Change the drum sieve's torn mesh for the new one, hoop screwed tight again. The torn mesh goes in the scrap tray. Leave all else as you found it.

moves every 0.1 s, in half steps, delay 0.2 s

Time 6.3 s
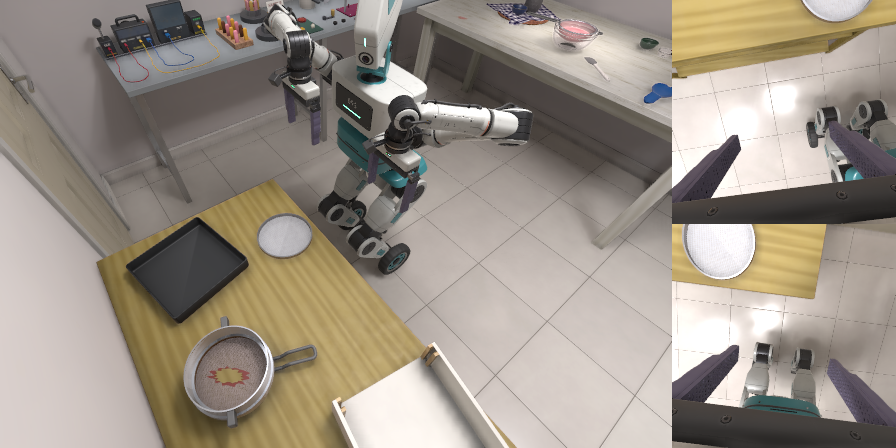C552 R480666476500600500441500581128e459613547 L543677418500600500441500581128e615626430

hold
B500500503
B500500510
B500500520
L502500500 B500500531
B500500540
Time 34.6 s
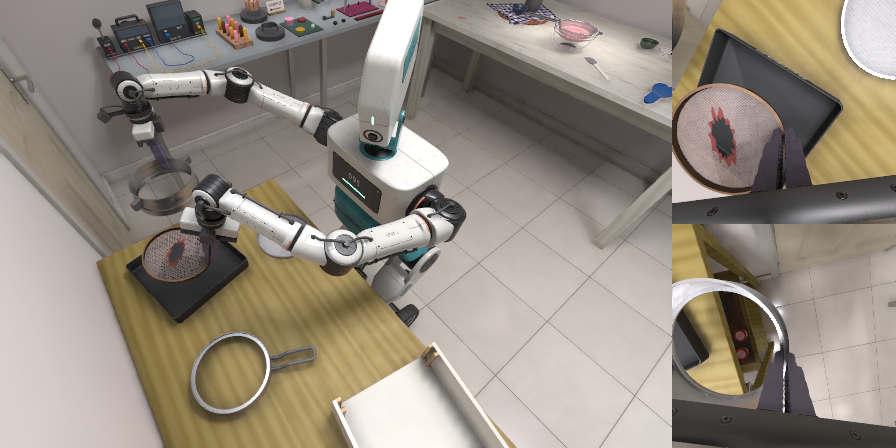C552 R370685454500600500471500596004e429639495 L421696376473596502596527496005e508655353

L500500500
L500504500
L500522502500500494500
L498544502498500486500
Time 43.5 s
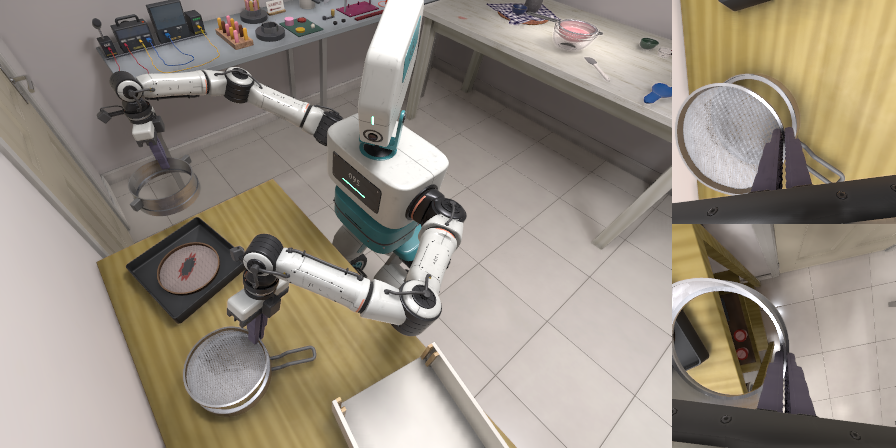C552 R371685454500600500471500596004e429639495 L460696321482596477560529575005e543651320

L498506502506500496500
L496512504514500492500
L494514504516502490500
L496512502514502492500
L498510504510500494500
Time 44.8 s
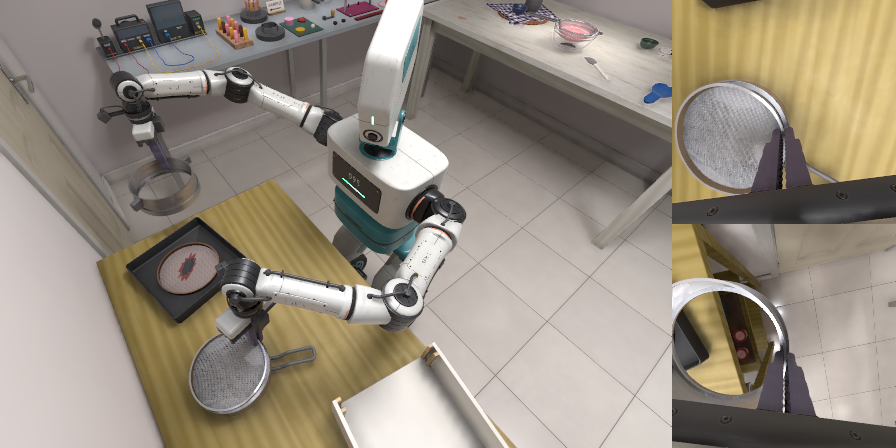C552 R371685453500600500471500596004e429639495 L459704322496600496562505578005e534655324

L502506502504500494500
L502506502502500496500
L502508502
L502508500
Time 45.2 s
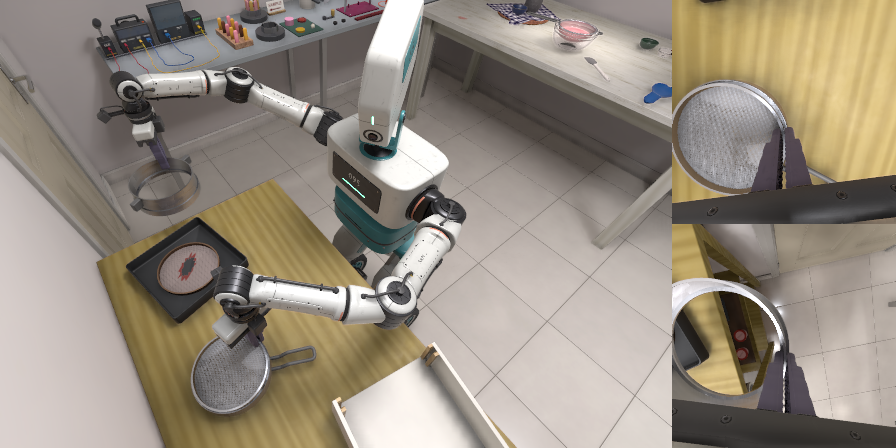C552 R370685454500600500471500596004e429639495 L459705323500600500563500578005e532656325

L500506498
hold
hold
L500500500
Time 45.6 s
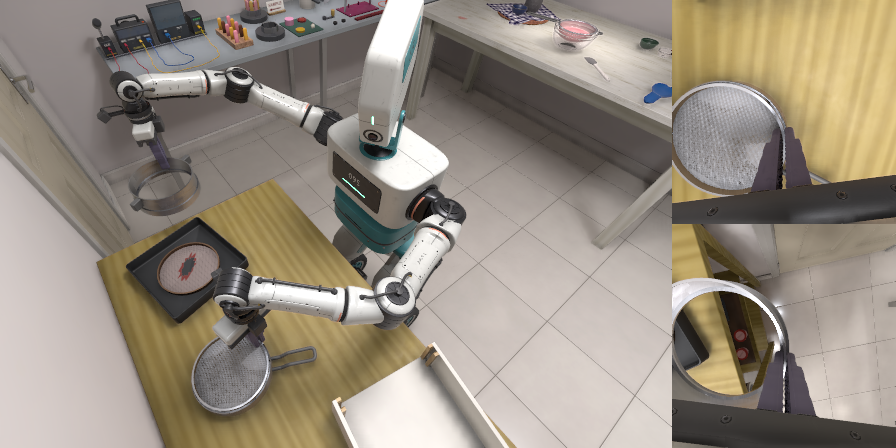C552 R371685454500600500471500596004e429639495 L459707323500600500563500578005e532656325

hold
L500500500500500500515
hold
hold
hold
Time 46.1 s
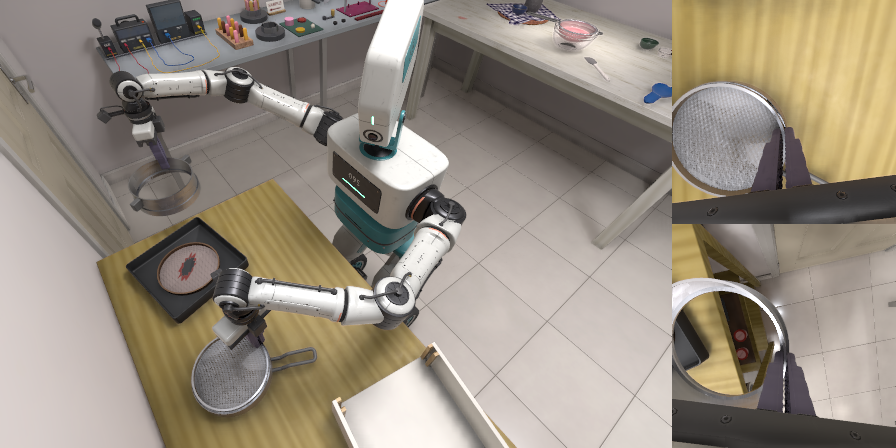C552 R371685454500600500471500596004e429639495 L459707323500600500563500578009e532656325

hold
hold
L500496500
L500478502
L496460508502500502540
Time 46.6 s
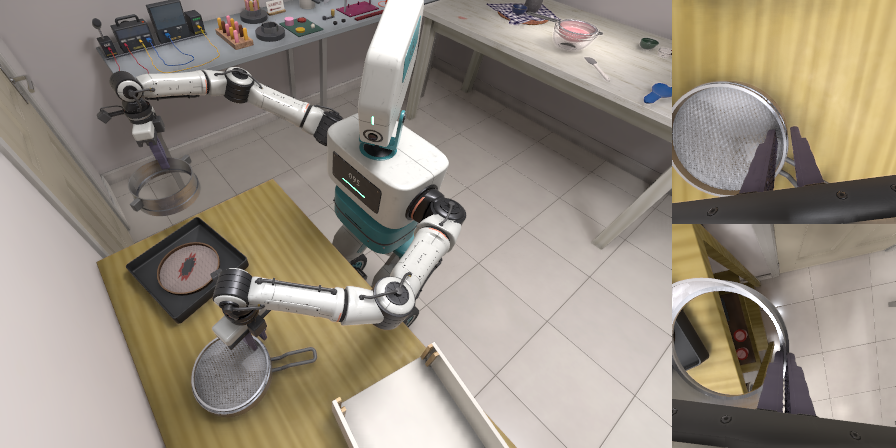C552 R371685453500600500471500596004e429639495 L459707323500600500563500578020e532656325

L481456534506500506540e494478512
L465464563510500512540e490482512
L454480581512500516540
L448496589514500518536
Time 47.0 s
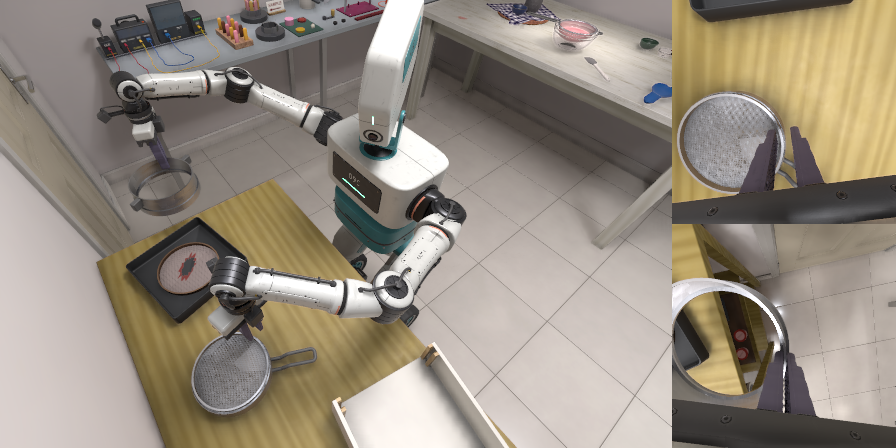C552 R371685453500600500471500596004e429638495 L455698330495600504563500578028e530652327

L446504593514500518500
L446502593514500518500
L448502595516500520500e484514510
L448502593516498520500
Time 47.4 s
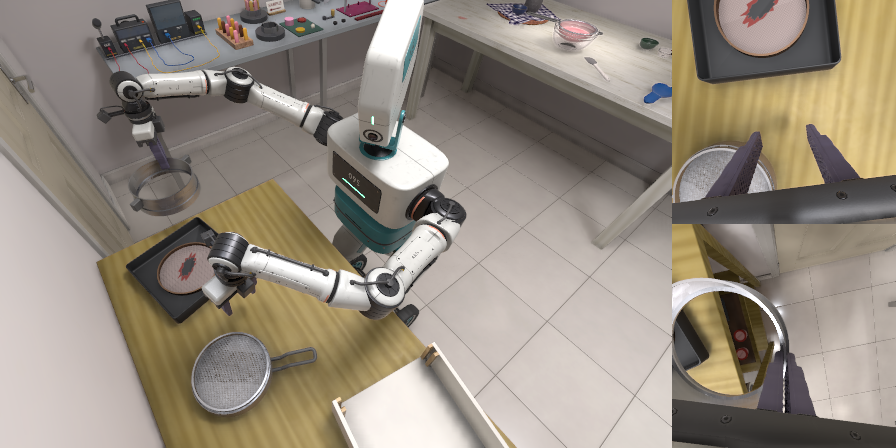C552 R371685454500600500471500596004e429638495 L443698350482597514563500578064e526655330

L448502593514500518500
L446502593514500518500
L446500591516500520500
L448500591516500520500e480518518
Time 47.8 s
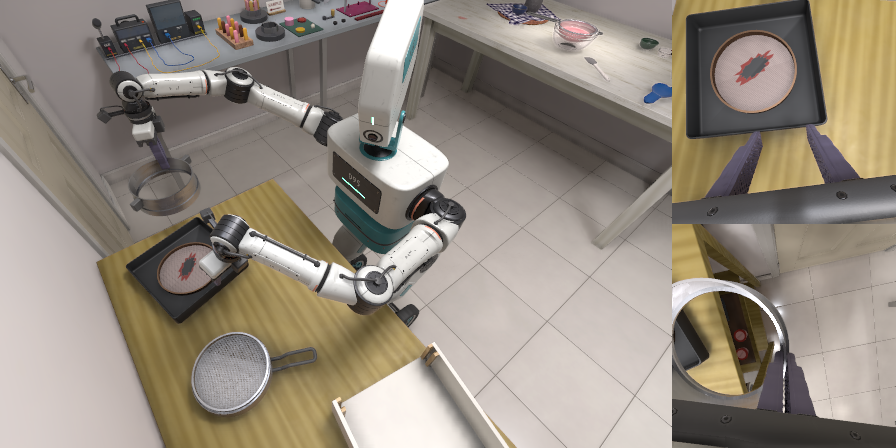C552 R370685454500600500471500596004e429639495 L431698371469592525562500578064e521659334

L448500593514500520500
L448500593514500520500
L448500591516500520500
L450500585514500518500
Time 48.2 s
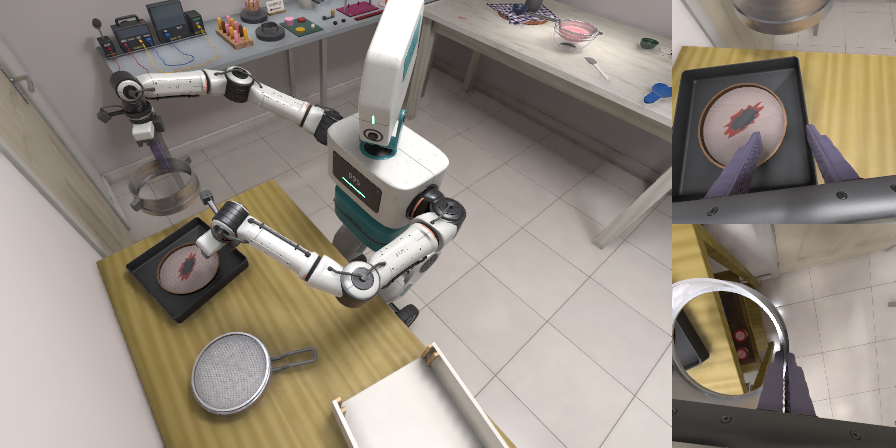C552 R370685454500600500471500596004e429638495 L418698394455581536562500578064e515663339

L459498569510500514500
L471498551508498512500e488510520
L487500526e496504506
L498500508502500502500
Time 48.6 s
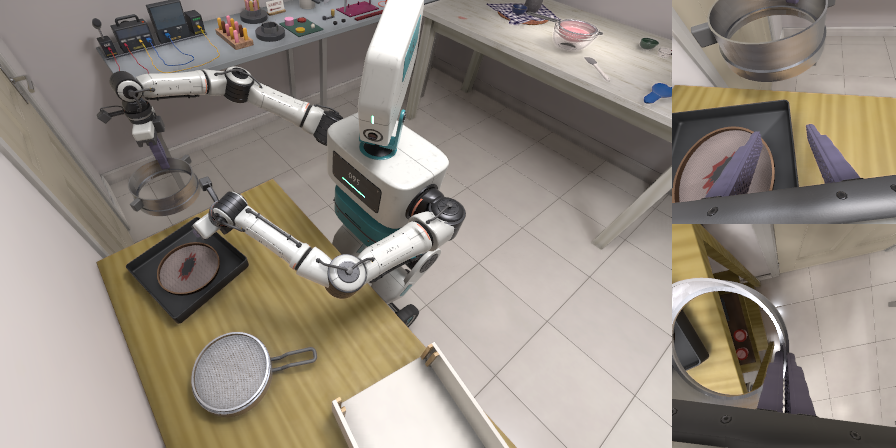C552 R370685454500600500471500596004e429638495 L410698408447574542562500579064e510667346

L500498500
hold
hold
B500500506
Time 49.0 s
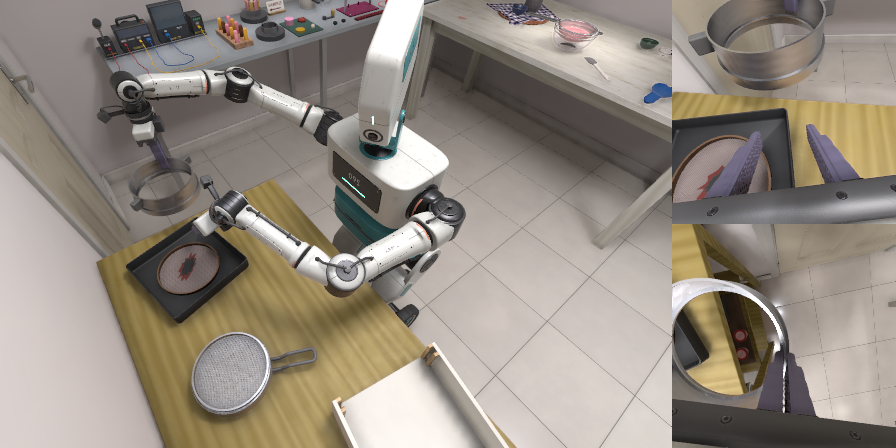C552 R371685453500600500471500596004e429638495 L409698408447574542562500579064e510668346

B500500515
B500500526
B500500536
R500498496 L502500498 B500500545
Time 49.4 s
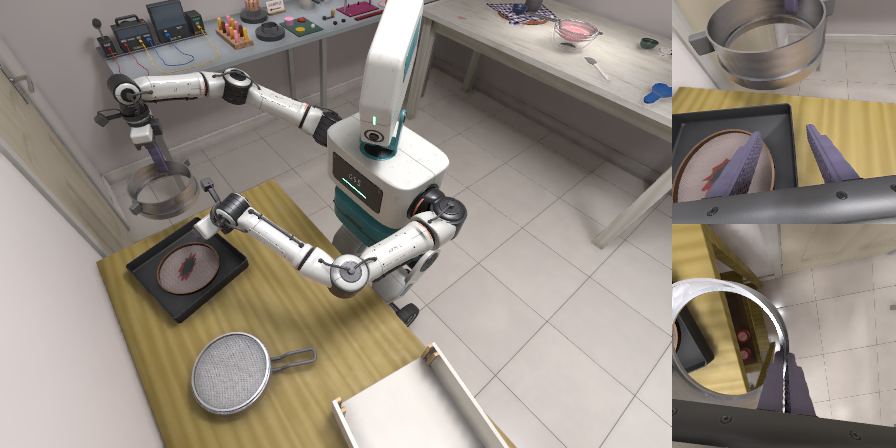C552 R370685443500600500465500594004e427638490 L412698400444574539557500582064e514668345

B500500553
L500500498 B500500560
B500500567
R502498498 B500500572
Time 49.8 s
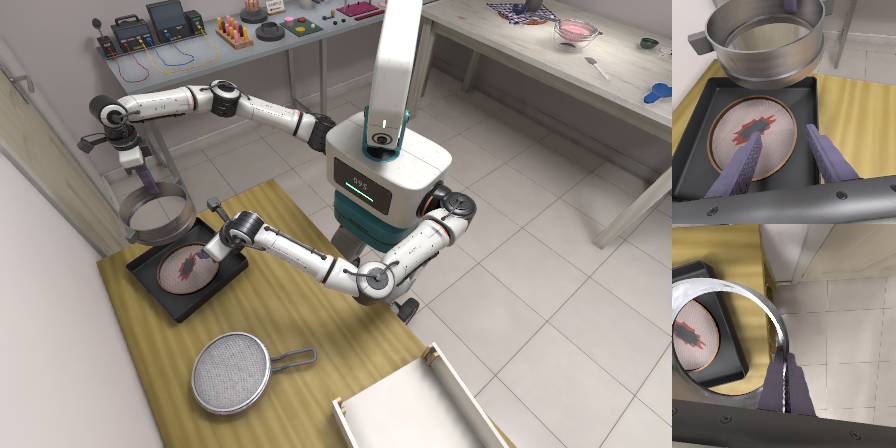C552 R372685417500600500452500588004e421638470 L420698381439574530544500590064e531668340

R502498498 L502500500 B500500575
B500500577
B500500578
B500500577
